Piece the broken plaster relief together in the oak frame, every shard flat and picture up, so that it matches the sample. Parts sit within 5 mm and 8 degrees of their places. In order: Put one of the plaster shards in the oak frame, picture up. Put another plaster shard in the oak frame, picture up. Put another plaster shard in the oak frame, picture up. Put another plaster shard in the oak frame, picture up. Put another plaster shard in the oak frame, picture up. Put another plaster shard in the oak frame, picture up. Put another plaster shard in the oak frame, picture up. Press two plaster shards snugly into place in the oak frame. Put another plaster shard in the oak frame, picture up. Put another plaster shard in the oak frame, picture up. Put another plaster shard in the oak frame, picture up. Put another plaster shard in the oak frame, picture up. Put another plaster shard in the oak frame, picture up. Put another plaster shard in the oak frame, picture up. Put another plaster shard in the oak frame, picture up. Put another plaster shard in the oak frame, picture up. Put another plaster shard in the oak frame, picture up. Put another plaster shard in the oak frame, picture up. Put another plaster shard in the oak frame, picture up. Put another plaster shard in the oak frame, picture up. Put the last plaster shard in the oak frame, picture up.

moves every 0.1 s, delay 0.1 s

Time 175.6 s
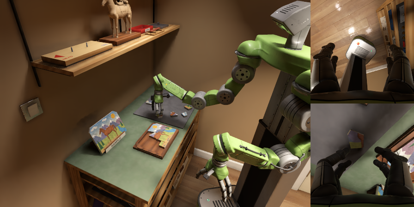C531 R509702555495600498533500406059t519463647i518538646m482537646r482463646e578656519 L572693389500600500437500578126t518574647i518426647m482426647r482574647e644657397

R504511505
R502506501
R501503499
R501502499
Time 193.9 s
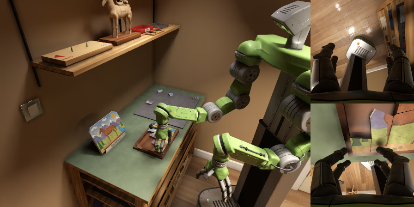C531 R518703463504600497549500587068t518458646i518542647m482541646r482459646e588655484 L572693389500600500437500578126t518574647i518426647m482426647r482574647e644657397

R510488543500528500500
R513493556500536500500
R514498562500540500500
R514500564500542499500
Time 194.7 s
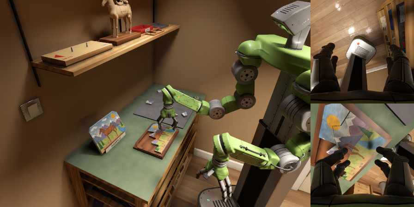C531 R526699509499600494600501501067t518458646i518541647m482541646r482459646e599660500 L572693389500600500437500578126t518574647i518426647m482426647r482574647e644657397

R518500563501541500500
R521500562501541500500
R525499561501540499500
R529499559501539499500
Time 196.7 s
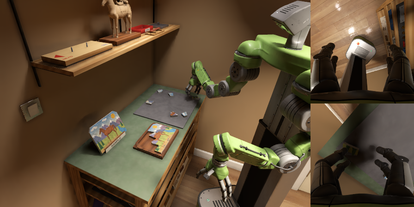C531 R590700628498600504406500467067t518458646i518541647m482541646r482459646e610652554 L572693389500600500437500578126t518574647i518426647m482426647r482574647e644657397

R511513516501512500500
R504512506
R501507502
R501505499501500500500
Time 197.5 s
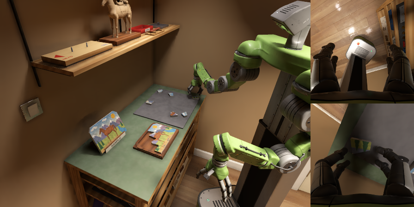C531 R594707635499600505402500481067t518458646i518541647m482541646r482459646e611650556 L572693389500600500437500578126t518574647i518426647m482426647r482574647e644657397

hold
hold
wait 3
R501498498
hold
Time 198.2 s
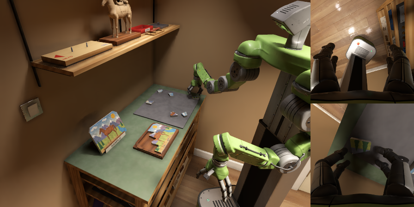C531 R594707635499600505402500481067t518458646i518541647m482541646r482459646e611651556 L572693389500600500437500578126t518574647i518426647m482426647r482574647e644657397

hold
hold
R502503500500501500500t500506500i500494500m500494500r500506500
R503507501501502500500t500511500i500489500m500489500r500511500
R503508500t500512500i500488500m500488500r500512500
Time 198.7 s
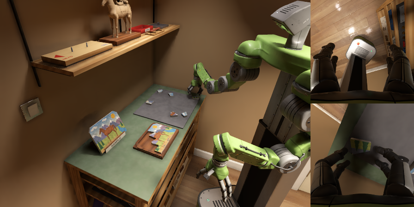C531 R594708635499600505402500482062t518461646i518539647m482539646r482461646e611651556 L572693389500600500437500578126t518574647i518426647m482426647r482574647e644657397

R502507499t500512500i500488500m500488500r500512500
Rt500512500i500488500m500488500r500512500
R501500499500500500500t500502499i500496499m500497499r500503499
Rt500504498i500491497m500495498r500505498
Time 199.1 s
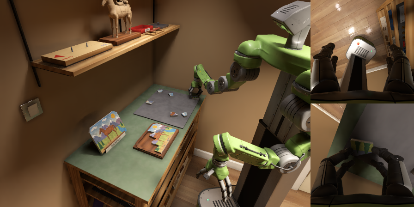C531 R595710635499600506401500483039t518474647i518529647m482525647r482475647e611651556 L572693389500600500437500578126t518574647i518426647m482426647r482574647e644657397

Rt500507498i500486496m500491497r500509497
R501501500t500509499i500486497m500489498r500511498
Rt500510498i500485497m500490498r500510498
R501501499i500484496m500493498r500507498
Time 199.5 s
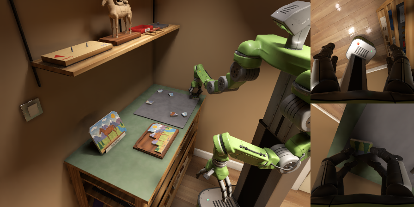C531 R595710635499600505401500483035t518475646i518526646m482516644r482484644e611651556 L572693389500600500437500578126t518574647i518426647m482426647r482574647e644657397

Rt500511497i500482495m500495498r500505498
R501500499t500512497i500481495m500496499r500504499
R501494499t500513496i500480494m500496499r500504499
R499485497t500514496i500478494m500496499r500504499
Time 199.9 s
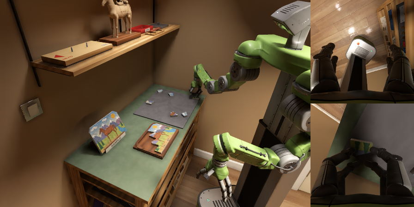C531 R595710635499600505401500483035t518475647i518526647m482510642r482490642e611651556 L572693389500600500437500578126t518574647i518426647m482426647r482574647e644657397

R492474487500497500500t500515495i500477492m500496498r500504498
R483470473500495500500t500516495i500476492m500496498r500504498
R474479459500493500500t500517494i500475491m500495498r500505498
R466492449499490500500t500518494i500474490m500495498r500505498
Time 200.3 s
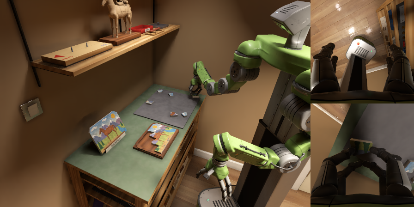C531 R590700628499600506402500478034t518475647i518526647m482507641r482493641e609656549 L572693389500600499437500578126t518574647i518426647m482426647r482574647e644657397

R463499445499489500500t500519493i500472489m500494497r500506497
R463500445499489500500
R463500445499490500500
R463500445499490500500
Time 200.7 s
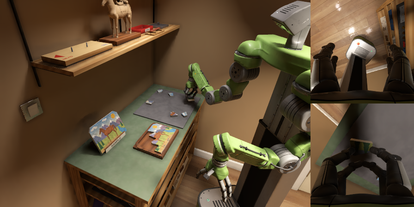C531 R575699605498600506407500464034t518475647i518526647m482506641r482494641e605664533 L572693389500600499437500578126t518574647i518426647m482426647r482574647e644657397

R463500444499489500500
R464500444499489500500
R463500444498489500500
R463500445498489500500
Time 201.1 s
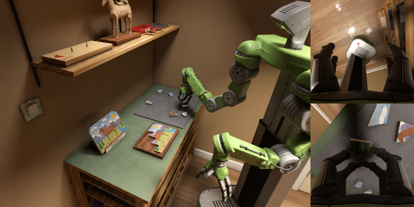C531 R559699581497600506413501450034t518475647i518526647m482506641r482494641e603667520 L572693389500600499437500578126t518574647i518426647m482426647r482574647e644657397

R464500445499490500500
R464499444499490500500
R464499444499489500500
R465499444499489501500
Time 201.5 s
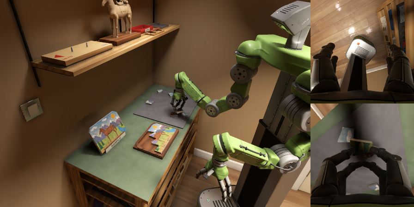C531 R544699558497600505422501438034t518475647i518526647m482506641r482494641e601668511 L572693389500600499437500578126t518574647i518426647m482426647r482574647e644657397

R467500443499489501500
R468499442499490501500
R470499441499490500500
R471499440499489500500
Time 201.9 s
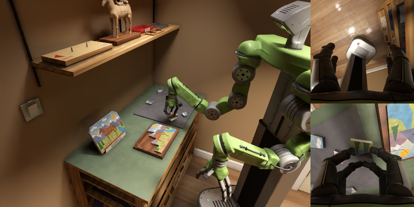C531 R530699534496600504432501426034t518475647i518526647m482506641r482494641e596668504 L572693389500600500437500578126t518574647i518426647m482426647r482574647e644657397

R471499440499489501500
R471499441499489501500
R471499441499489501500
R472499441499490500500
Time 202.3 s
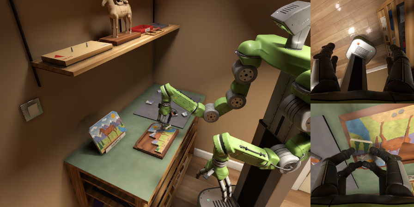C531 R517699509496600504445501417034t518475647i518526647m482506641r482494641e589667497 L572693389500600500437500578126t518574647i518426647m482426647r482574647e644657397

R472499440500490500500
R472499442499490501500
R475498448499490501500
R479498455499492501500
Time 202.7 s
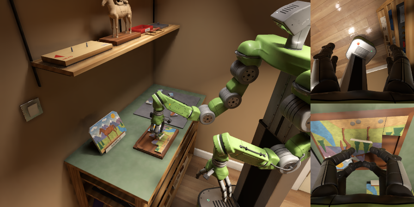C531 R505700484496600503458501409034t518475647i518526647m482506641r482494641e578664488 L572693389500600500437500578126t518574647i518426647m482426647r482574647e644657397

R484499465499494501500
R489501475499495501500
R493501485
R497502493
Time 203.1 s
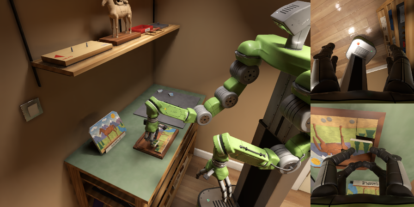C531 R499700470496600502466501406034t518475647i518526647m482506641r482494641e573661484 L572693389500600500437500578126t518574647i518426647m482426647r482574647e644657397

R500503498
R501503499
R501502500
R501501500
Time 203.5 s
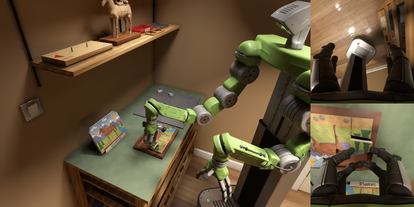C531 R498701469495600502466500406034t518475647i518526647m482506641r482494641e574661483 L572693389500600500437500578126t518574647i518426647m482426647r482574647e644657397

R501501501
hold
hold
R501499500
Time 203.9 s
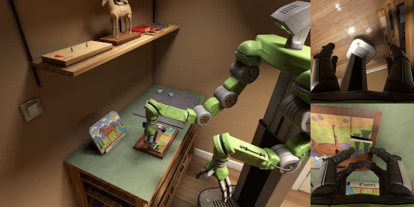C531 R498702469495600502466500406034t518475647i518526647m482506641r482494641e574661483 L572693389500600500437500578126t518574647i518426647m482426647r482574647e644657397

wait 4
R501499501
hold
hold
hold
R501500501500502500500
R501502501500504500500
R501504500
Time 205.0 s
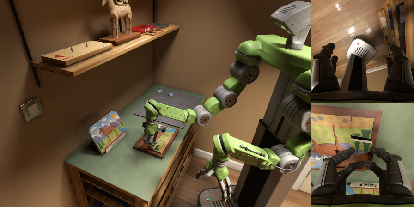C531 R498703470495600502463500407034t518475647i518526647m482506641r482494641e574662484 L572693389500600500437500578126t518574647i518426647m482426647r482574647e644657397

R502506500
R502505502
R503502504
R502501503
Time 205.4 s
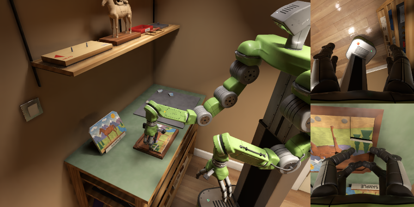C531 R499705470495600502462500407034t518476647i518526647m482506641r482494641e575662484 L572693389500600500437500578126t518574647i518426647m482426647r482574647e644657397

hold
R502502501
R502503501
R503504500
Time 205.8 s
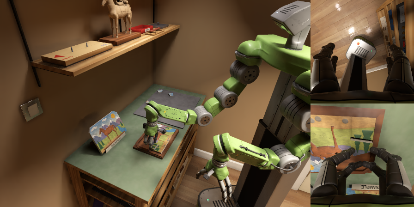C531 R499706470495600502462500407034t518476646i518526647m482506641r482494641e575663484 L572693389500600500437500578126t518574647i518426647m482426647r482574647e644657397

R504503499
R504502499
R503501499
hold
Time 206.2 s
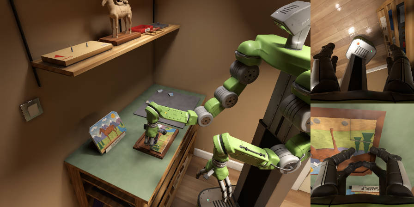C531 R500707470495600502462500407034t518476646i518526647m482506641r482494641e576664484 L572693389500600500437500578126t518574647i518426647m482426647r482574647e644657397

hold
hold
R502498500t500512496i500480493m500502501r500498501
R502497500t500498499i500497498m500518505r500482505
R501497500t500489500i500509499m500529506r500471506
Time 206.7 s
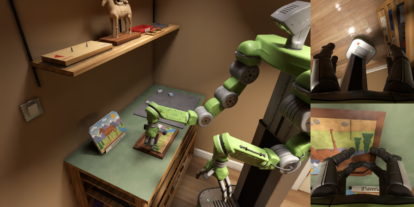C531 R500707470495600502462500407034t518476646i518526647m482507641r482493641e576664484 L572693389500600500437500578126t518574647i518426647m482426647r482574647e644657397

R501496500t501487500i500511499m500527504r500473504
R501493501i500512500m500517502r500483502
R502488503t500496500i500506500
R505485509500499500500
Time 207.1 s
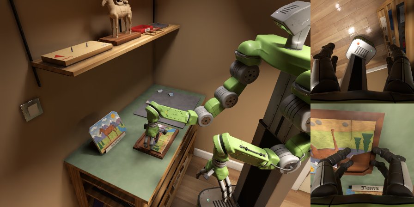C531 R500705470495600502462500407056t519463646i518536646m482535646r482465646e576663484 L572693389500600500437500578126t518574647i518426647m482426647r482574647e644657397

R513486525500495500500
R521488541500492500500
R526493554500490500500
R529497560501489499500
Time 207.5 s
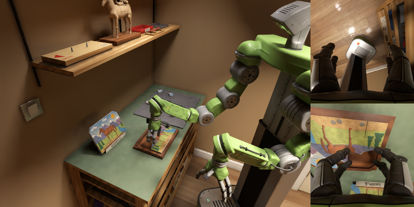C531 R506699482494600501470499405057t518463646i518537646m482536647r482464647e582666491 L572693389500600500437500578126t518574647i518426647m482426647r482574647e644657397

R531500562501488499500
R531500562501488499500
R530499561501489499500
R529499560501489499500
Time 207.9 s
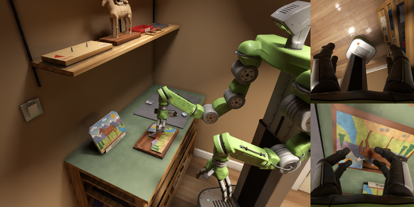C531 R518699509494600500487500401057t518463646i518537646m482536647r482464647e593667499 L572693389500600500437500578126t518574647i518426647m482426647r482574647e644657397

R527500554500490499500
R524500546501491499500
R519500536501493500500
R513500526501495500500
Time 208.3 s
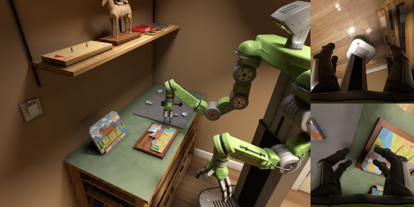C531 R528699530495600499501499400057t518463646i518537646m482536647r482464647e598666505 L572693389500600500437500578126t518574647i518426647m482426647r482574647e644657397

R508499516501497500500
R505499508
R503500503
hold
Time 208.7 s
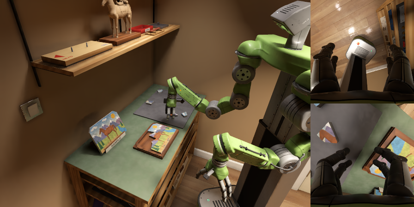C531 R531699537494600500505500400057t518463646i518537646m482536647r482464647e599666506 L572693389500600500437500578126t518574647i518426647m482426647r482574647e644657397

Re504483497
Re504483498
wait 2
B500500501
B503502511
B506505528
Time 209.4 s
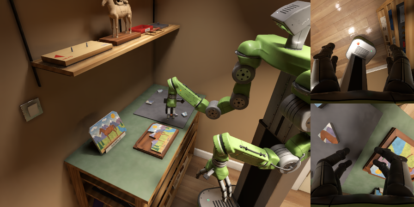C531 R531699536494600500505500400057t518463646i518537646m482536647r482464647e598666505 L572693389500600500437500577126t518574647i518426647m482426647r482574647e644657397

B509508544
B510510549
B510509543
B506505526
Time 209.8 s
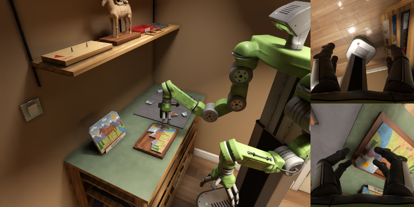C531 R518699516494600499517500402057t518463646i518537646m482536647r482464647e588666493 L577693375500600500428500569126t518574647i518426647m482426647r482574647e647657392

hold
hold
hold
hold
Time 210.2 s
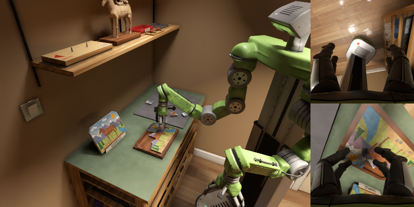C531 R515699512494600499520500402057t518463646i518537646m482536647r482464647e587666492 L579692372500600500426500567126t518574647i518426647m482426647r482574647e648657391

R499499498
hold
hold
hold
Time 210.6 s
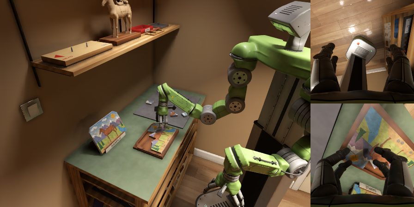C531 R515699511495600499520500402057t518463646i518537646m482536647r482464647e587666492 L578693372500600500426500567126t518574647i518426647m482426647r482574647e648657391

hold
hold
R502499507500499500500
R505500517500497500500
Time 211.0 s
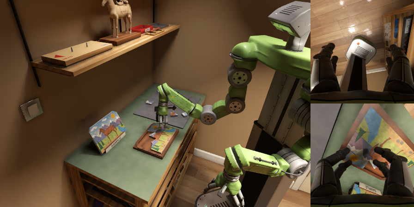C531 R515699512494600499520500402057t518463646i518537646m482536647r482464647e587666492 L578693372500600500426500567126t518574647i518426647m482426647r482574647e648657391

R512500532500494500500
R520499545500491500500
R528499552500490500500
R534499554501489500500
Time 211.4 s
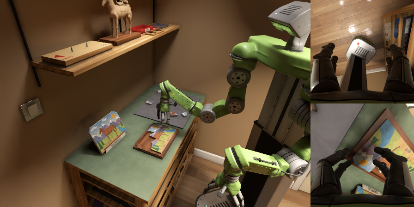C531 R521699527495600498530499405057t518463646i518537646m482536647r482464647e589664497 L578693372500600500426500567126t518574647i518426647m482426647r482574647e648657391

R539500554501489500500
R542500550501489500500
R548500542501489500500
R553500533501489499500
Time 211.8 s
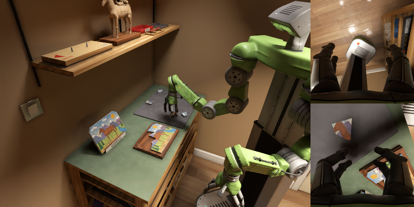C531 R537699549495600497545500411057t518463646i518537646m482536647r482464647e595662502 L578693372500600500426500567126t518574647i518426647m482426647r482574647e648657391

R553501522501490499500
R547504514501492499500
R533511508501494499500
R519516504
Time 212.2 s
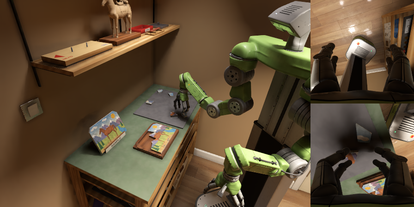C531 R558701559495600497557500418057t518463646i518537646m482536647r482464647e603662500 L578693372500600500426500567126t518574647i518426647m482426647r482574647e648657391

R508513502500499499500
R502508500
R501505499
R501502499
